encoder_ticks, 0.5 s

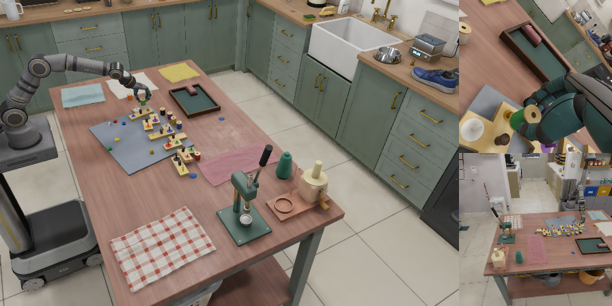R joints -1 33 -16 74 22 39 -21, 632 -73 101, -1 0 -100, 100 -4 -1, 21, tips 13 22 104, 20 56 105, 5 56 105. Torso joints 522. Base. Camera 243 -1625 1084, 39 65 -65, 88 -48 4
2034,2424,1860,2895,2296,2490,1813,21,13,22,104,20,56,105,5,56,105,522,0,0,2048

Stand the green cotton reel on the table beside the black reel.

2028,2695,1845,2558,2307,2544,1903,6,13,31,103,19,53,104,5,50,103,522,0,0,2048
